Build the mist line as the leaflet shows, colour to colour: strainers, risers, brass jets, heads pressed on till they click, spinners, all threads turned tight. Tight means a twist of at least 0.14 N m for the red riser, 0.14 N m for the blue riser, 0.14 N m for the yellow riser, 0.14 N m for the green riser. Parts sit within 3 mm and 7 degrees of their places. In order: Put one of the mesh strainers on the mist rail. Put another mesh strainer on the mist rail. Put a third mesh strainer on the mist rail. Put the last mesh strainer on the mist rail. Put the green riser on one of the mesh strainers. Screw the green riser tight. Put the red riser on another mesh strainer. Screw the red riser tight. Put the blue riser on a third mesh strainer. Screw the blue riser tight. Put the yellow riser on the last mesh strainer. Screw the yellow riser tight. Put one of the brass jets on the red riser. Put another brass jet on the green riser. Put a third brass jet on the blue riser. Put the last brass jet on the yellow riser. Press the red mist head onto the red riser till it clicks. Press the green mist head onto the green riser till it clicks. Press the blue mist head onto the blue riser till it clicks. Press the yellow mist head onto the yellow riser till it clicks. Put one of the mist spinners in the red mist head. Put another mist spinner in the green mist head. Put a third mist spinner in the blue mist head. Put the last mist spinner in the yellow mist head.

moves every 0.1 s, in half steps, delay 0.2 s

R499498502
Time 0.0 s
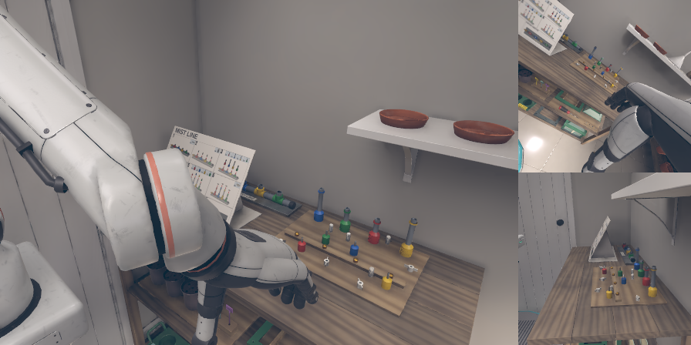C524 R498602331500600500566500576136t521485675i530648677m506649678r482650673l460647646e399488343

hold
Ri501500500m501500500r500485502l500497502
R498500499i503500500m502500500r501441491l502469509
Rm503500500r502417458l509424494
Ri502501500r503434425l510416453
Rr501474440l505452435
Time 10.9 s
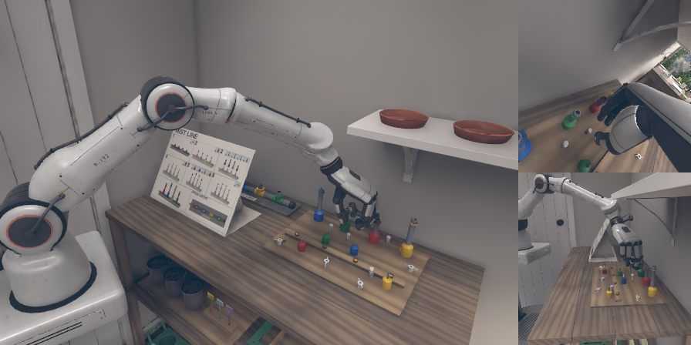C524 R575642458500600500598500482024t521544677i533589678m509589678r486557594l470556585e453542418

R500540510
R499532506
R500522502
R498510500
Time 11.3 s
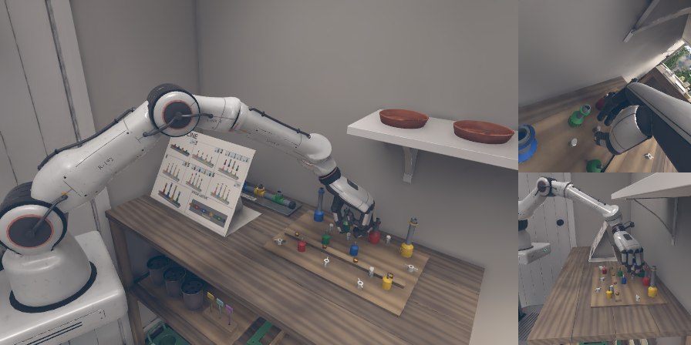C524 R576652460500600500598500482024t521544677i533589678m509589678r486557594l470556585e455547420

R498502500
hold
hold
Rt500504500i500497500m500498500
Rt500506500i500494500m500495500
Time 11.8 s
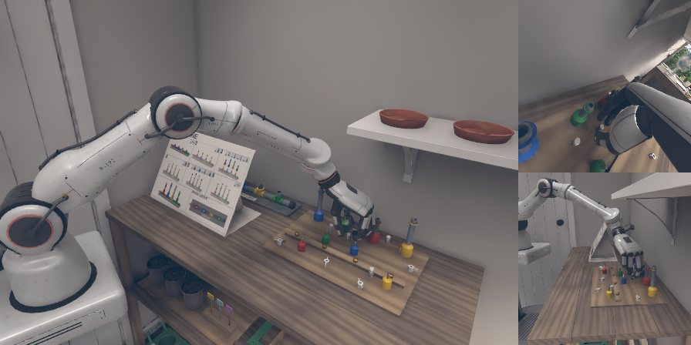C524 R576653460500600500598500482024t521544677i533589678m509589678r486557594l470556585e456548421

hold
Rt500505500i500494500m500495500
Rt500505500i500494500m500495500
Rt500505500i500494500m500495500
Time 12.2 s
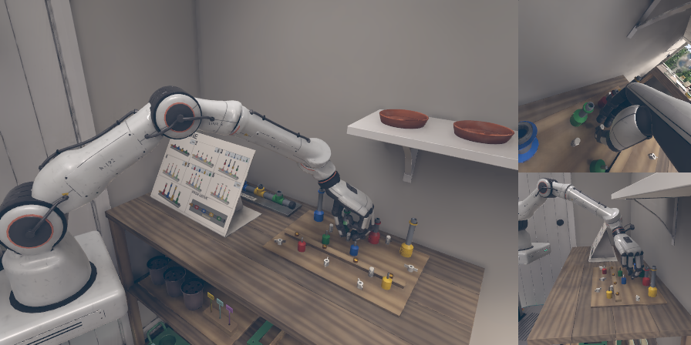C524 R576653460500600500598500482013t522550677i533584678m509585678r486557594l470556585e456548421

Rt500505500i500494500m500495500
Rt500500499i500499499m500495500
Rm500495500
Rt500505499i499495499m500500499r500500499
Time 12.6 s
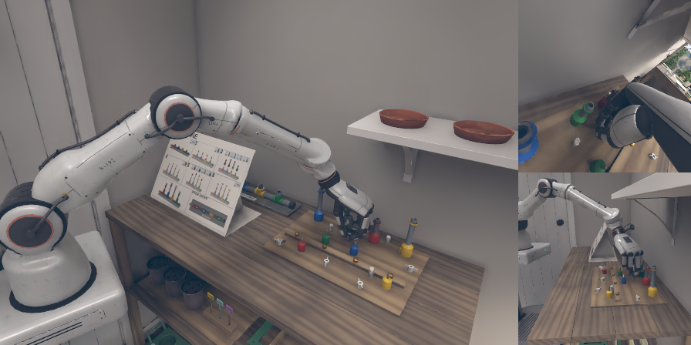C524 R576653460500600500598500482003t521553677i534578679m509578678r486557594l470556585e456548421

Rt500510498i499494499m500500499r500501496l500500497
Rt500508498m500501499r500500496l500500496
R498496500m500499499r500500496
R498476500t502506499m500498499r500500496l501501496
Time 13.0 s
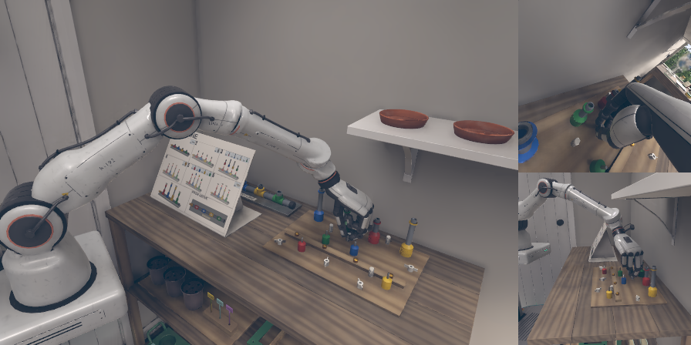C524 R576653460500600500598500482002t520554677i534577679m509578678r486557591l470556582e456548421

R494450501r500501496
R474430505500502500500l500501497
R450424514t502507498r499501497l500501498
R428430523500502500500m500497499l500501498
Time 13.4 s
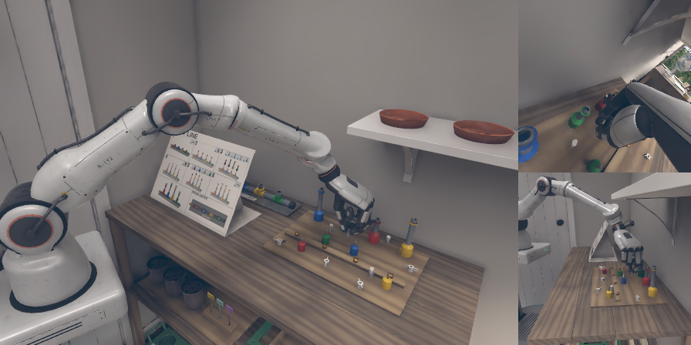C524 R573645461500600500598500481002t520554677i534577679m509578678r486558586l470557578e452543420

R412448528500504502500t502508498r499501498l500500498
R407462544500504502500i499494499r500502498l500500498
R410470557r500502498
R416476566498502502500t502508498i499494498r500501498
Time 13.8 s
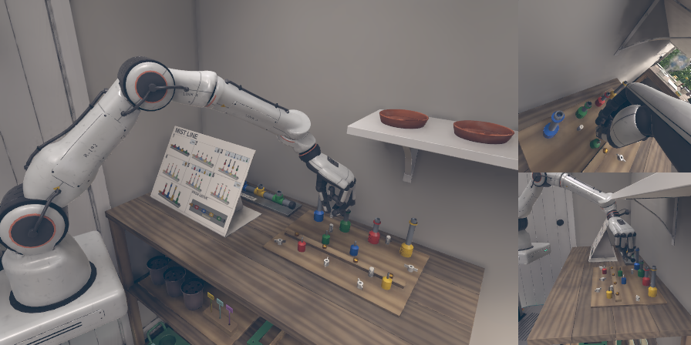C524 R559633466501600500598499479002t520555677i534577679m509578678r486559584l469558576e443532419

R421478571500504502500
R424480578
R428482581499502504500
R431482585
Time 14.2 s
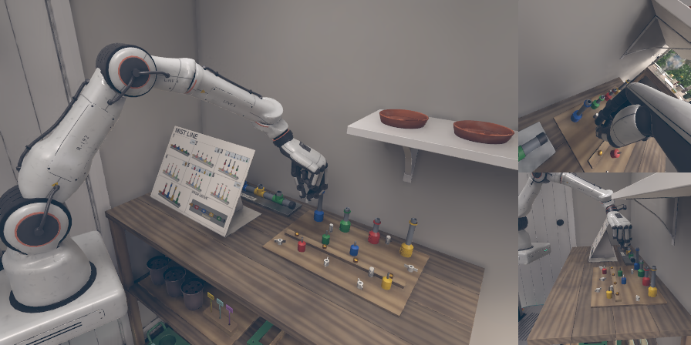C524 R539627484501600500597499477001t521555677i535577679m509577678r486560582l469558575e431526424

R432484588500502502500
R432486588
R433490586t503508498l501501499
R435492584
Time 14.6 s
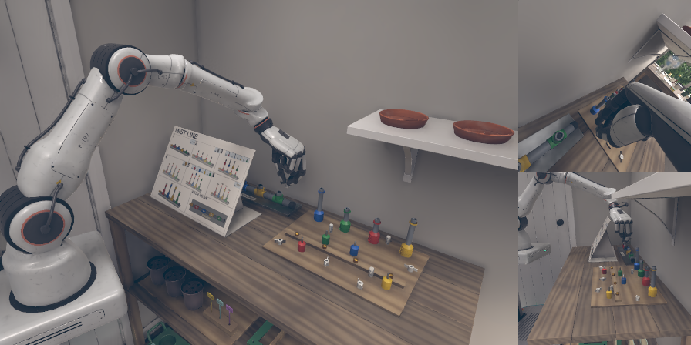C524 R524624503501600500597499475001t521555677i535577679m509577678r486560582l469558575e426527432

R435498586502502502500t501507498
R437510585
R443526574
R463540547
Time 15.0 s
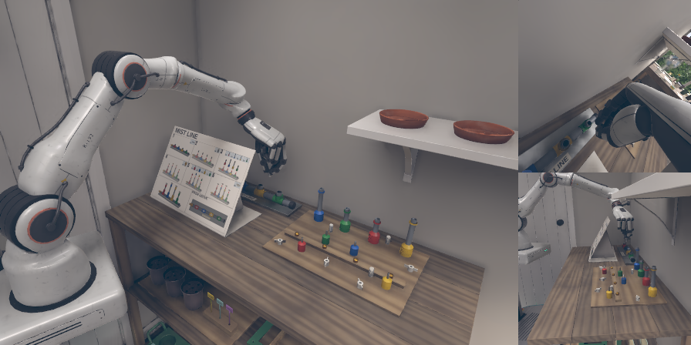C524 R511624522500600500596499474001t521555677i535577679m509577678r486560582l469559574e422533441

R484542519500500500500
R498526502
R500506498
hold
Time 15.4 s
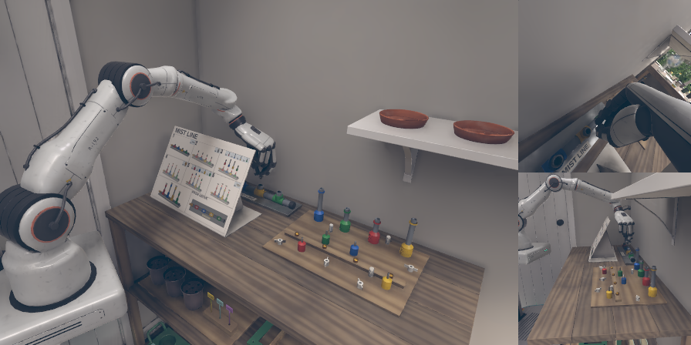C524 R505632529500600499596499474001t520555677i535577679m509577678r486560582l469559574e422538447

hold
hold
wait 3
R497516505501500496500t502509497i498494498
R497532514499500494500t502511496i498493497m500496498r500501499
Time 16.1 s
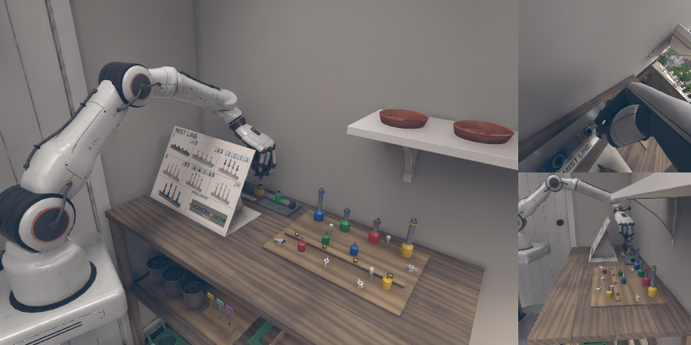C524 R505632529500600499596499474001t520555677i535577679m509577678r486560582l469559574e422538447

R497536514497500493500r500501498l500500499
R498526508
R498520502500500498500
R498516500t501508498i498494498m500498499
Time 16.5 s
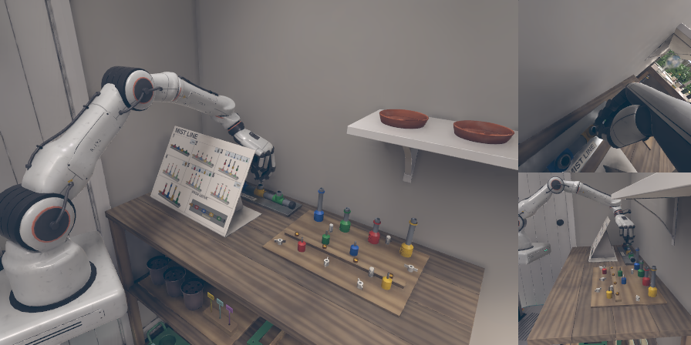C524 R505639532504600498596496474000t520555677i535577679m509577677r486561580l469559573e422542451

R498510498
Rt502509497m499497499
Rt502510497i498493498
R498502498500500500500t502511497
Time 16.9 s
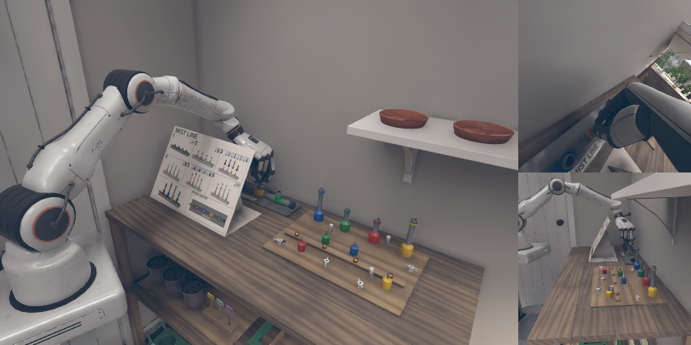C524 R505641532505600498596495474000t520555677i534577679m509577677r486561580l469559573e422543451

Rt502512496i498492497m500496498
R498508498t503514496i498491497m500495498
R500516498
R498520498
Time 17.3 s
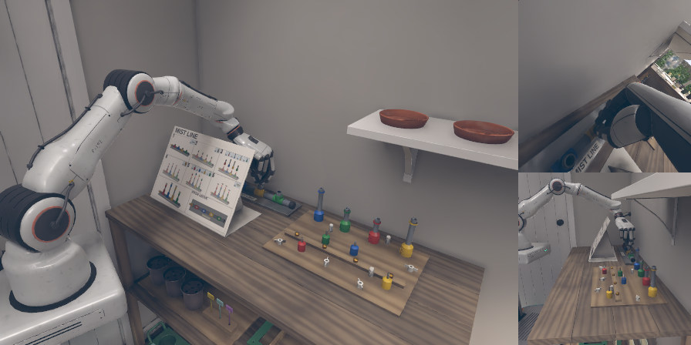C524 R505642532505600498596495474000t520556676i535577679m508576677r486561580l469559573e422543451

R499520496498500502500
R501508496
R501500496
R501500496
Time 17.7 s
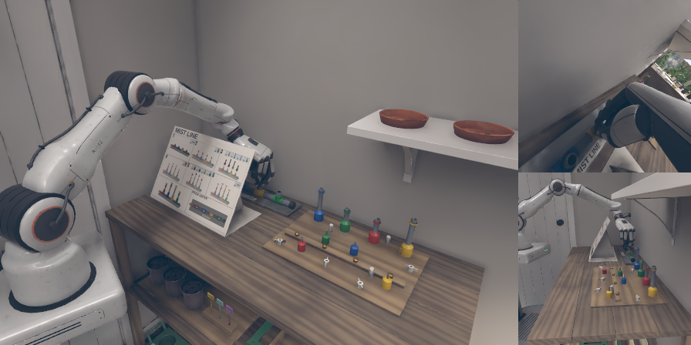C524 R505643532505600498596495474000t520557676i535576679m508576677r486561580l469559573e422544452

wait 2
Rt503511496i497494497m500497498
R499498496500498500500t502501498i499502499m500504499r500500504l500500503
R499498496500496500500t502491500i500512501m501511501r500498506l502496507
Rt501487501i500513501m501512502r500497511l501498506
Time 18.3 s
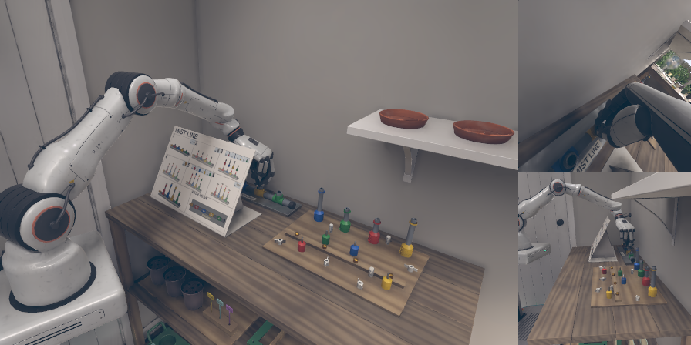C524 R505643532504600497596495474000t520557676i534577679m508576677r486561580l469559573e422544452

R500496498502496500500t500488501i500510499m501511501
R500494498i499503498m500505500r500499507l500500502
R501474496500498500500t500499500i499500499m500501500r500500503l500500502
R502454492l500500502
